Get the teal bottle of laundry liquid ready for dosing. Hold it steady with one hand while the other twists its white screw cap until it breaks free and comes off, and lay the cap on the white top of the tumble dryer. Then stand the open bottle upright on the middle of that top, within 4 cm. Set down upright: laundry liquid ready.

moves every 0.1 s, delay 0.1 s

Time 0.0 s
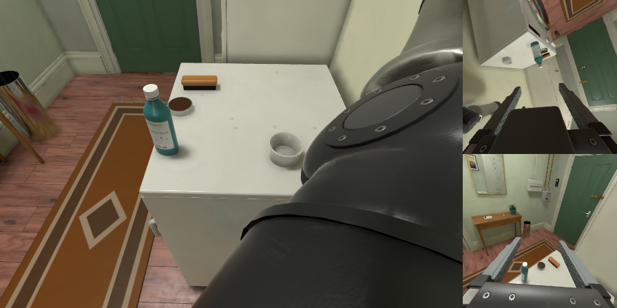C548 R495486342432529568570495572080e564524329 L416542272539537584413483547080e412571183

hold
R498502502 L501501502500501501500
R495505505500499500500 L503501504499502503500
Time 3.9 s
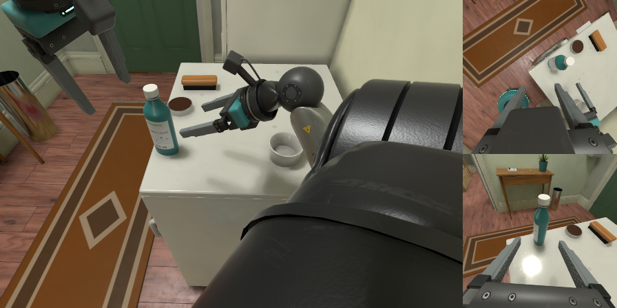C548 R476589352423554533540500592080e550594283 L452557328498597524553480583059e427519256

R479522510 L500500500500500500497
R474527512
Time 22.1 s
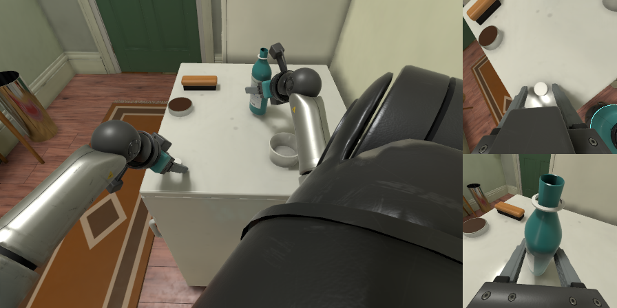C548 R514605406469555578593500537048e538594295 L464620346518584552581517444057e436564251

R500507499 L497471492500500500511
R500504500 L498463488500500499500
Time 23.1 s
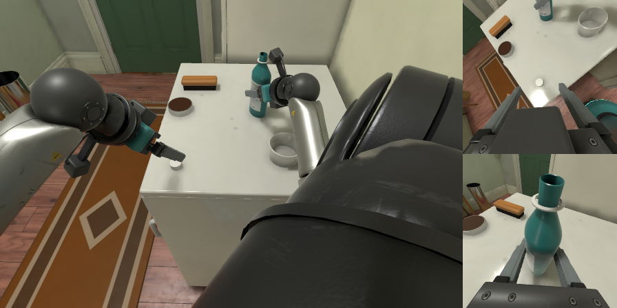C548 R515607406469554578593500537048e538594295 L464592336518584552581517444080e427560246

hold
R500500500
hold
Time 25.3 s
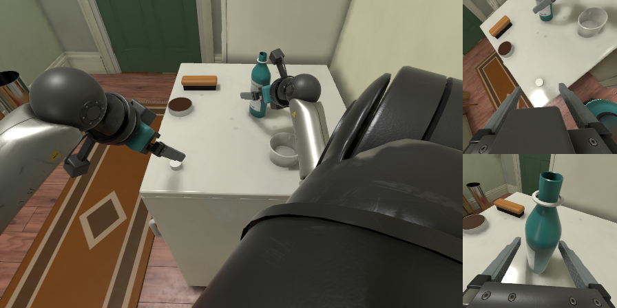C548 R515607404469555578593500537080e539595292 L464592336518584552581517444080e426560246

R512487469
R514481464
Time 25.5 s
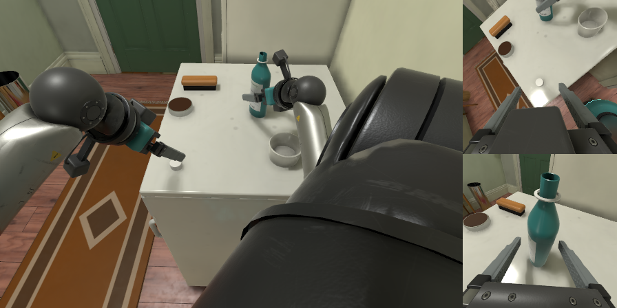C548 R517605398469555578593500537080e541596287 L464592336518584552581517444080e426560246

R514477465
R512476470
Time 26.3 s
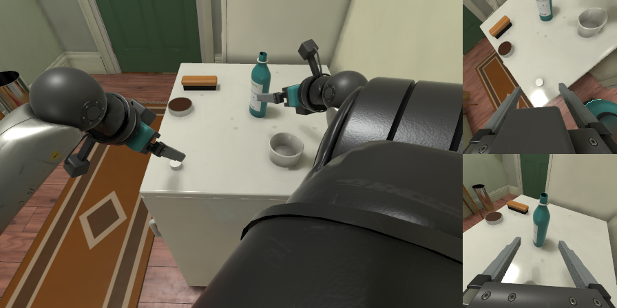C548 R524592382469555578593500537080e548596278 L464592336518584552581517444080e426560246

hold
hold
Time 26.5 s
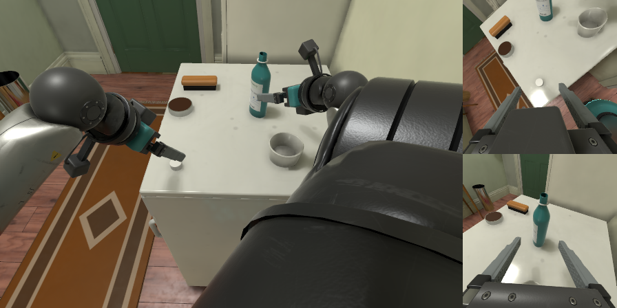C548 R524592382469555578593500537080e548596278 L464592336518584552581517444080e426560246

hold
hold
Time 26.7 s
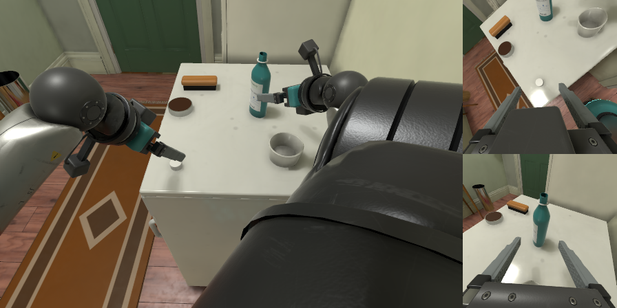C548 R524592382469555578593500537080e548596278 L464592336518584552581517444080e426560246

hold
hold
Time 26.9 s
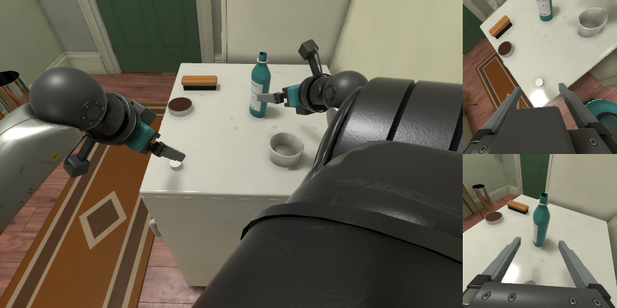C548 R524592382469555578593500537080e548596278 L464592336518584552581517444080e426560246

hold
hold
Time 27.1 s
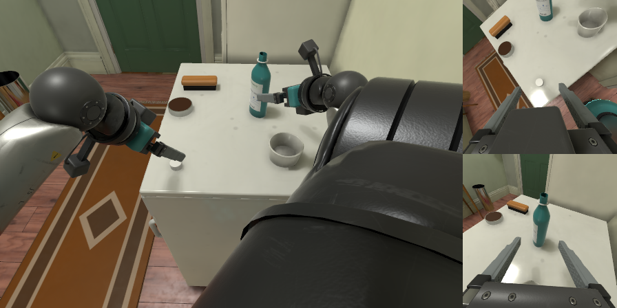C548 R524592382469555578593500537080e548596278 L464592336518584552581517444080e426560246

done
